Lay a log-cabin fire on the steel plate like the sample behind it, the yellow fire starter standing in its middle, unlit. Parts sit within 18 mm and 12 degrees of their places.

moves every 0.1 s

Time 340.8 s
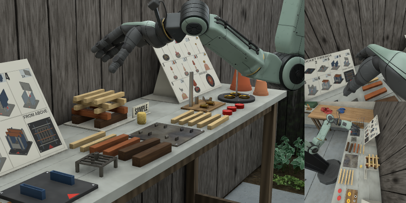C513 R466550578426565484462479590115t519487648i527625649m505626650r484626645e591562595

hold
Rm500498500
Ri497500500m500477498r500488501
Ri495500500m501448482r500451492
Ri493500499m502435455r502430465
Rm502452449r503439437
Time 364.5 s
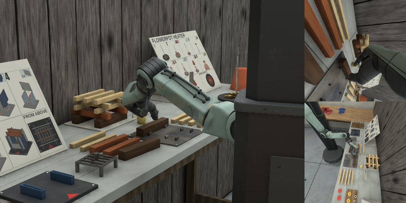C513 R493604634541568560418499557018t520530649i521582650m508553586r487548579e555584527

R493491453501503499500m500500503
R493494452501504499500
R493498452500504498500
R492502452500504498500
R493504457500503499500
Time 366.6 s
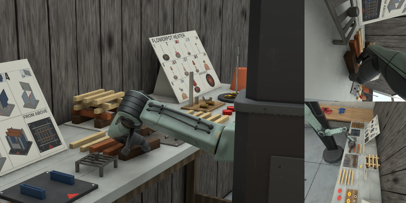C513 R487618597548566558423500564018t520530649i521582650m508553589r487548579e563588511

hold
hold
Rt500502500i500498500
Rt499505500i500494500
hold
Rt500505500i501494500
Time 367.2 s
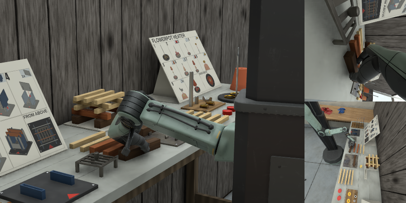C513 R487618597548566558423500564013t519533649i520578651m508553589r487548579e563588511

Rt501504499i501495499
Rt501514496i502486496m500500497r500501497
Rt502523493i503477492m500500496r500500496
Rt503526492i504475491
R500499500t503526492i505474491m500500496r500500497
R501495500m500500496r500500497
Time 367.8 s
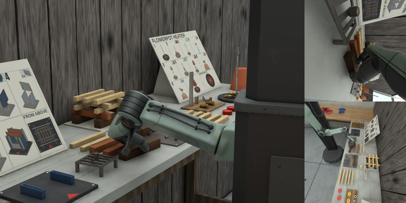C513 R487618597548566558423500564010t519535649i521576650m508553585r487548575e563588511

R501490500m500500496r500500497
R502482503t503526491m500500496r500501497
R505476508500499500500m500500496r500501497
R514476517500498500500
R522481526500498499500m500500497r500501497
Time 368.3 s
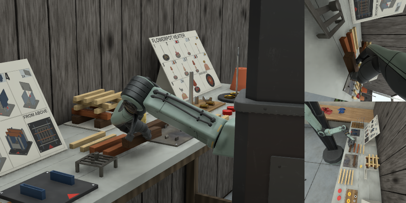C513 R490609601547566559422500562010t519536648i523576651m508553578r487549571e563588512

R527486533500497499500
R529490537500497500500t505525492m500501498r500501498
R531494538500497500500r500502498
R531498538500497500500
R531501538501497500500
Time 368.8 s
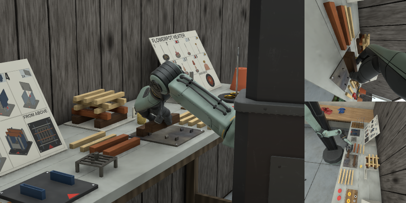C513 R507604621544567560418501558010t520536649i523576651m508554576r487552567e567588515

R530503537501496500500
R525506531
R519509524501498500500
R511510514
R505509505
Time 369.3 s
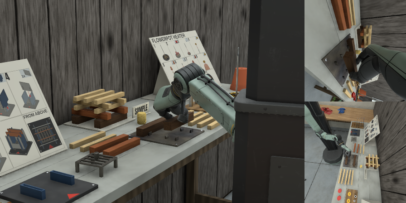C513 R519608636541566563416500554010t520536649i523576651m508554576r487552567e570588518

R501505501
hold
R500500500t505525491
hold
R500501500
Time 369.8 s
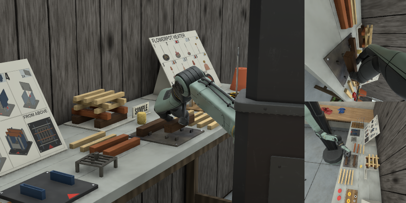C513 R519609636541566563416500554010t521536648i523576651m508554576r487552567e570588517

R499506500501501500500
R498511500501503500500
R499513500
R499511500
R500510500
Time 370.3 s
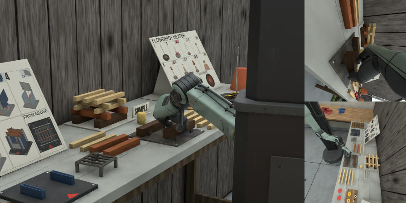C513 R519615636543565563417500556010t521536648i523576651m508554576r487552567e570588517

R500508500
hold
Rt505525492
hold
hold
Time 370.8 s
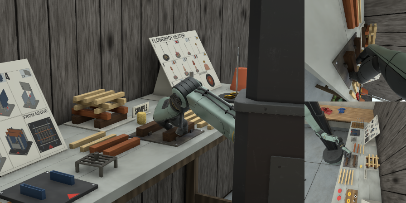C513 R519616636542565563417500556010t521535648i523576651m508554576r487552567e570588517

Rt502513497i500487496
Rt499500500i500500501
Ri500501500
R501501500t500500499i501501500
Rt500500499
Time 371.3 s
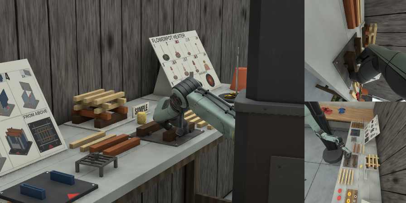C513 R519617636542565563417500556013t521534649i523578651m508554576r487552567e570588516

Rt500499500i500501500
Rt501495500i500504499m500500501r500500501
Rt500493500i498508499m500499506r500498505
Rt499495500i497506499m500498509r500498506
Rt498499500i497503500m500498509r500499506
